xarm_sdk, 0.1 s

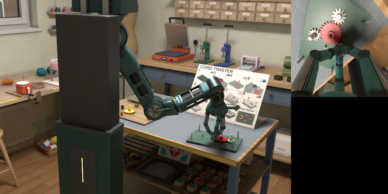R 312 -387 62, 0 0 -100, -100 10 0, 8, tips 0 -10 152, 12 7 152, -11 7 152. Base. Camera -1104 -643 651, 88 37 -29, 40 -92 2
arm.set_servo_cartesian([312.0, -387.4, 62.0, -179.9, -0.3, -95.5])
arm.set_gripper_position(46)
arm.move_thumb(0.0, -10.3, 151.9)
arm.move_index(11.6, 6.7, 152.0)
arm.move_middle(-11.4, 6.6, 152.4)
base.move(0.0, 0.0, 0.0)

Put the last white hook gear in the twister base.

arm.set_servo_cartesian([311.8, -387.0, 56.2, -179.9, -0.3, -95.4])
arm.set_gripper_position(0)
arm.move_thumb(0.0, 0.3, 146.2)
arm.move_index(-6.4, -0.8, 142.0)
arm.move_middle(7.6, -0.4, 141.5)
base.move(-0.1, 0.0, 0.0)
